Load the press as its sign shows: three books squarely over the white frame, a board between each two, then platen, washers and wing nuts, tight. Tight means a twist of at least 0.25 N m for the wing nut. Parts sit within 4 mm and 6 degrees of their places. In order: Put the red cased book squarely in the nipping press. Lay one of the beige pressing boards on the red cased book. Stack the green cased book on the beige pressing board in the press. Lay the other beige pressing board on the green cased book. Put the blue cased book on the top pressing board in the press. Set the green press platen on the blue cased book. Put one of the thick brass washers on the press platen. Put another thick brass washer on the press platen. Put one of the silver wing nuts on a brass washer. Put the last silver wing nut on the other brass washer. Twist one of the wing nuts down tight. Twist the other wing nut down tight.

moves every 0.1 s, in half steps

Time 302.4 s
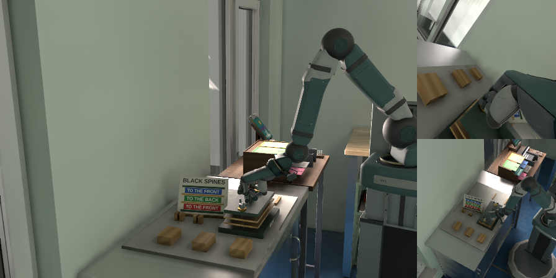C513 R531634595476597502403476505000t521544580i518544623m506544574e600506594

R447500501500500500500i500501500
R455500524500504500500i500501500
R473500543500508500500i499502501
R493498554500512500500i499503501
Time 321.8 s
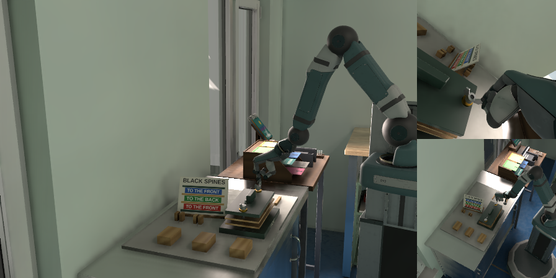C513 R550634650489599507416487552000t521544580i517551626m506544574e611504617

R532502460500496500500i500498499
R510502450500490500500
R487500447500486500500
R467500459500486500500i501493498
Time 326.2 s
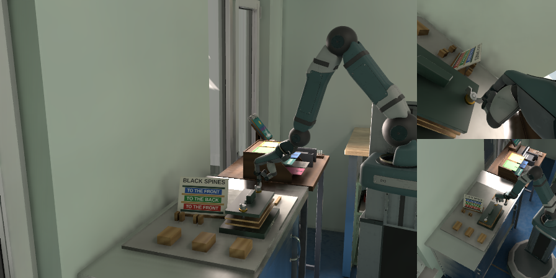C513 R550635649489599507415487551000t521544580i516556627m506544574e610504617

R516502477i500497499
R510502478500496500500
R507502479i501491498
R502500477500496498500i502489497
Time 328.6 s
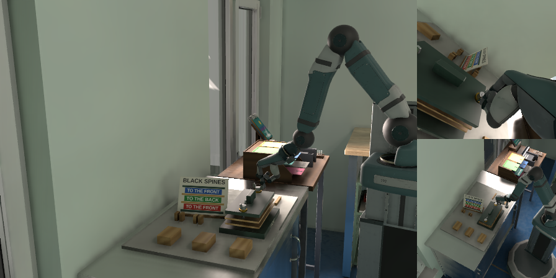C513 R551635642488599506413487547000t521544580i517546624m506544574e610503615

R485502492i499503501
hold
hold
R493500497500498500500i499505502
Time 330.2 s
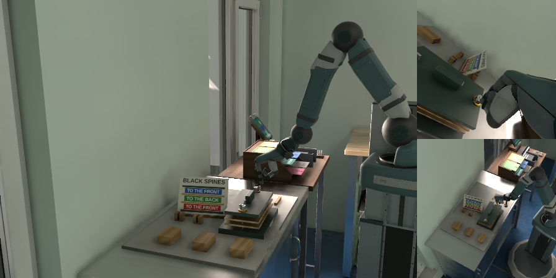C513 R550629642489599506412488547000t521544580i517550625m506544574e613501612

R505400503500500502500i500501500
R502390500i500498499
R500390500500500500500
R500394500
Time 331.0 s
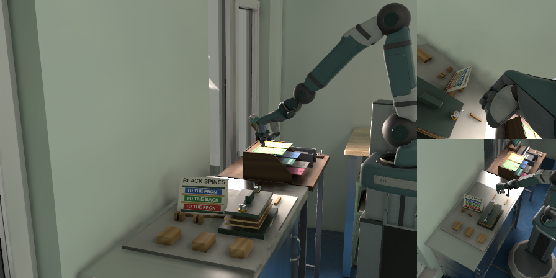C513 R551595642488599506413487547000t521544580i518548625m506544574e642489597

hold
hold
hold
hold
R496516501500500502500
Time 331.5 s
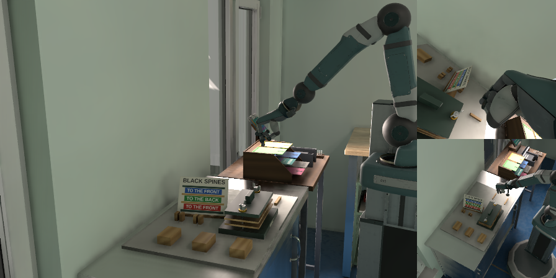C513 R550595642488599506413487547000t521544580i518548625m506544574e642489597

R494536503503500504500
R491558506503500506500
R487572506505500507500
R485584507506500509500
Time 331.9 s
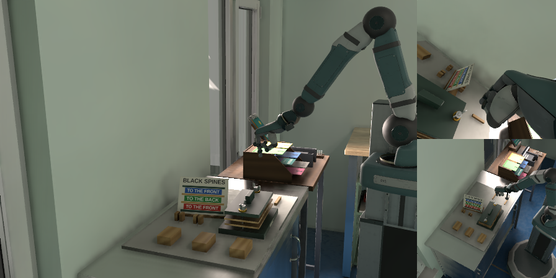C513 R548607643484598509413482546000t521544580i518548625m506544574e633491602

R485590507506500509500
R487586506506500509500
R491576506503500508500
R494556503
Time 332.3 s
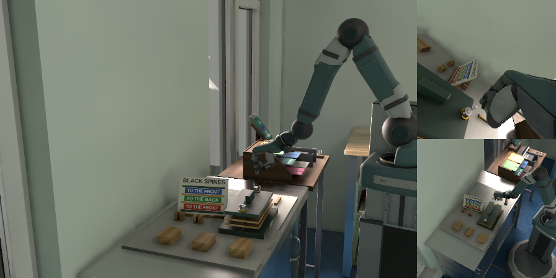C513 R545624644479597511414476546000t521544580i518548625m506544574e617498611

R498538502
R500520500
hold
hold
hold
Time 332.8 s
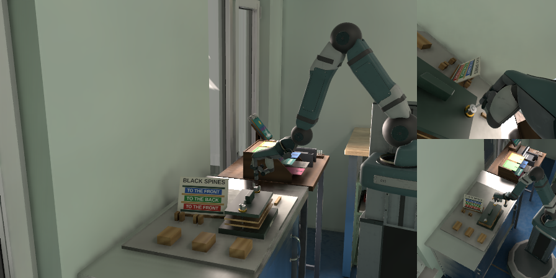C513 R545628645479597511414476546000t521544580i518548625m506544574e612502613

hold
R508502499
R518506497502500502500
R526514496502502502500
R526526496
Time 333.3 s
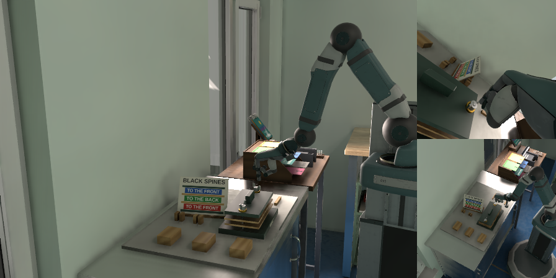C513 R548629644478597513415474546000t521544580i518548625m506544574e612502614

R518530497
R508528499
R501520496
R496510490500498500500
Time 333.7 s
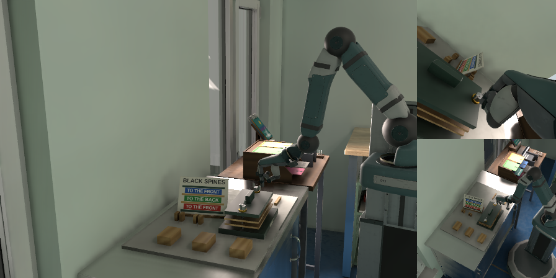C513 R551634643478597513415475546000t521544580i518548625m506544574e608505616

R492502487500496500500
R490500488500496500500
R492500489
hold
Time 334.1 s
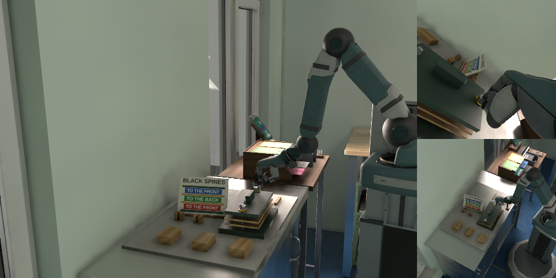C513 R549635642478597512414475544000t521544580i517548624m506544574e607506615

hold
R491500493500498500500
R488500490
R488500490500496500500i500501500
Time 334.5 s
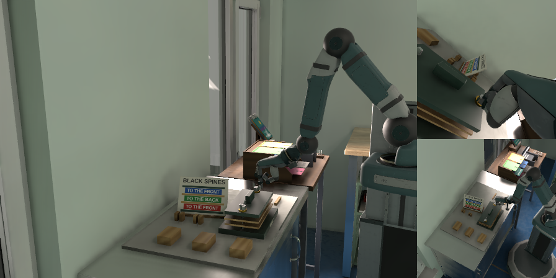C513 R549635641478597512414475544000t521544580i517547624m506544574e607506615

hold
hold
R490502490i500501500
Ri500502501
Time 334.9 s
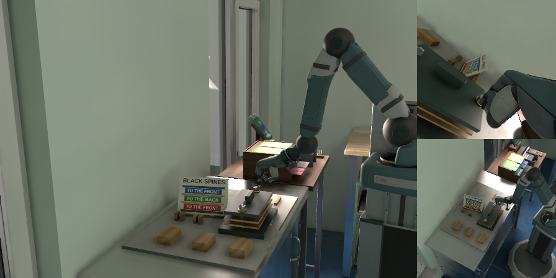C513 R549635641478597512414475543000t521544580i518546623m506544574e607506615

R502498500500502500500
R513490506500504500500i499503501
R513466506i500501500
R511436506i500501500
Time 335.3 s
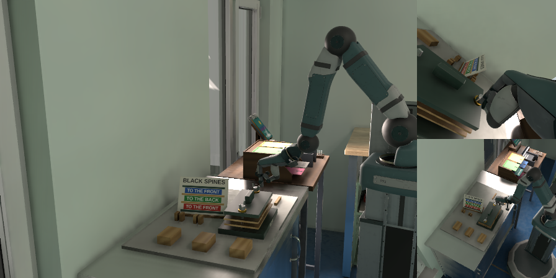C513 R550632641478597512414475545000t521544580i517548624m506544574e610503614

R507416503500500500500
R502406500
R500404500
R500404500
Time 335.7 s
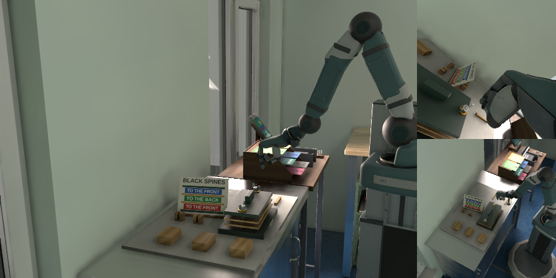C513 R551613642478597512414474545000t521544580i517548624m506544574e627493605

R500410500i500499500
R500420498
R498440498
R498458498
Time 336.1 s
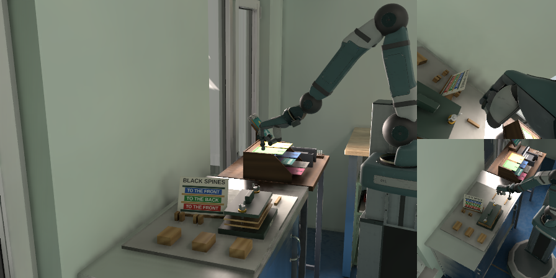C513 R551597641478597512414475545000t521544580i517548624m506544574e642489597

R500478500
R500492500
hold
hold
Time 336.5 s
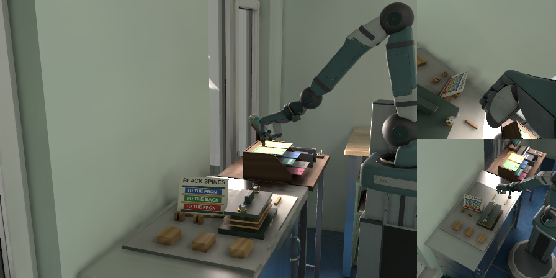C513 R551594641478597512414475545000t521544580i517547624m506544574e644488596

hold
hold
Rt500500501i499503501
Rt499499515i499516504m500501509
Rt497483537i500534505m499512533
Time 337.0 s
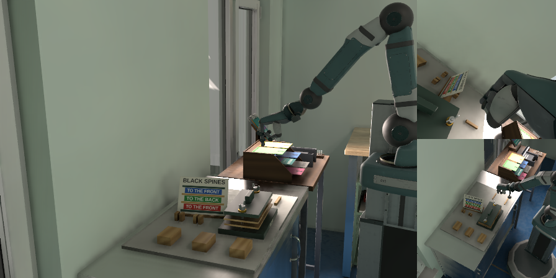C513 R551594641478597512414475545000t521544583i517552626m506543576e644488596

Rt495456542i501544501m498533547
Rt495449529i504540497m498554540
Rt497458510i503527496m499549521
Rt499478499i503518496m500530505
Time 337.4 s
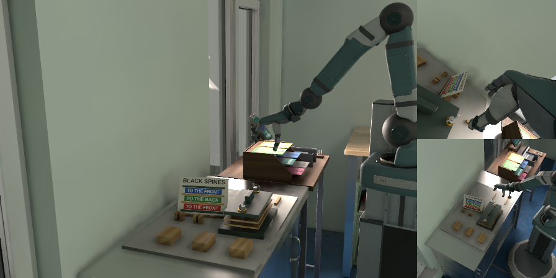C513 R551594641478597512414475545081t515497625i519595627m504590625e644488596

Rt500491498m500516500
hold
hold
hold
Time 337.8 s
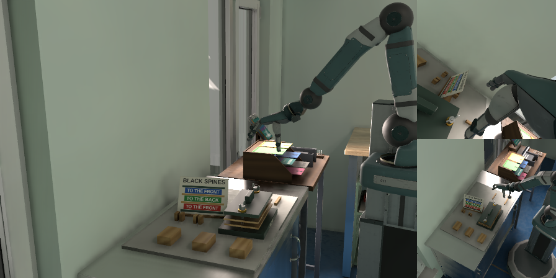C513 R551594641478597512414475545096t515488623i521605624m504606625e644488596

hold
hold
hold
hold
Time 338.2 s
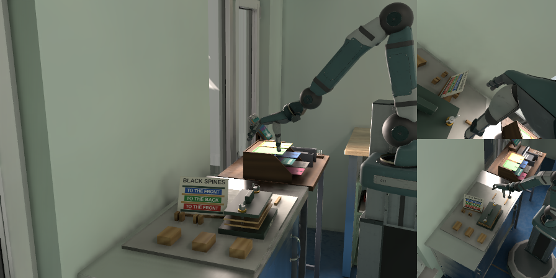C513 R551594641478597512414475545096t515488623i521605624m504606625e644488596

hold
hold
hold
hold
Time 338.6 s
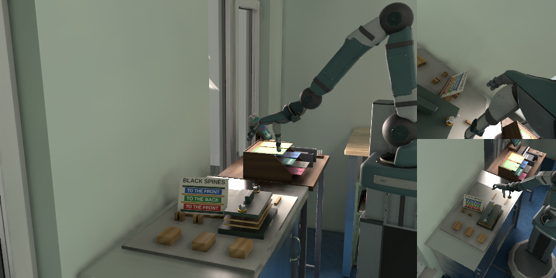C513 R551594641478597512414475545096t515488623i521605624m504606625e644488596

done
